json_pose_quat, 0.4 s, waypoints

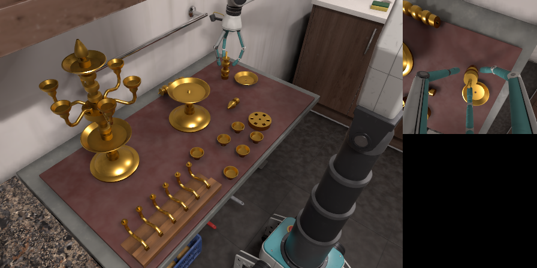R 652 -179 98, 1 11 -99, -11 -99 -11, 59, tips 0 -36 199, 31 18 200, -31 18 200. Base. Camera -80 708 791, 50 -51 -70, -71 -71 1
{"arm": {"position": [0.652, -0.179, 0.098], "rotation": [0.056, -0.997, 0.055, 0.000], "gripper": 0.059, "thumb": [0.000, -0.036, 0.199], "index": [0.031, 0.018, 0.200], "middle": [-0.031, 0.018, 0.200]}, "base": [0.000, 0.000, 0.000]}

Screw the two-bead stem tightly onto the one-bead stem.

{"arm": {"position": [0.653, -0.181, 0.088], "rotation": [-0.001, -0.998, 0.055, -0.001], "thumb": [0.000, -0.035, 0.199], "index": [0.032, 0.017, 0.200]}}
